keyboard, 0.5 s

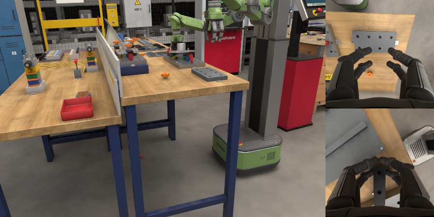R 101 327 1969, 4 98 17, 97 0 -24, 0, tips 18 -10 143, 18 6 141, -18 20 146, -18 -21 146. L 246 156 1299, 0 100 0, 28 0 -96, 36, tips 19 26 147, 18 -26 147, -18 -26 146, -18 26 146. Base. Camera 1225, -1 37 93, 100 4 0

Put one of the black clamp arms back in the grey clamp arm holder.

R> d1 r11 w3
